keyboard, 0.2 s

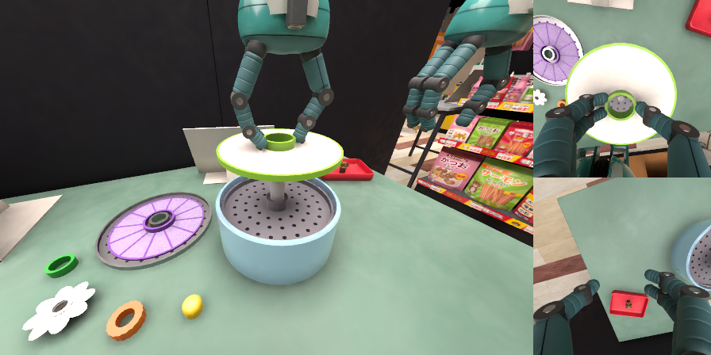R 267 55 276, 0 100 0, -98 0 -19, 62, tips 0 -40 146, 12 39 147, -12 39 147. L 18 66 230, 0 100 0, 98 0 19, 36, tips 0 26 145, 12 -27 146, -12 -28 147. Base. Head -11 30. Camera 250, 0 50 87, 100 0 0

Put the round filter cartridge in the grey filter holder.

L> d1 f9 x15
